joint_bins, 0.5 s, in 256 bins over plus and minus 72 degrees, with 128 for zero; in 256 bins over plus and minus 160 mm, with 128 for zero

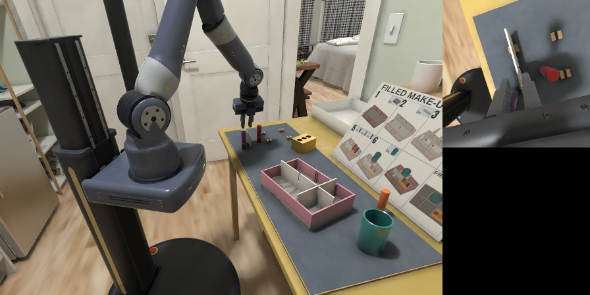R joints -53 39 101 26 36 -83, 269 379 879, -13 26 -96, 90 44 0, 20. Torso joints 509. Base. Camera 427 -532 1278, -25 84 -48, 97 25 -7

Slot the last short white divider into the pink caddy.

128 133 127 130 125 124 46 128 128 128 128
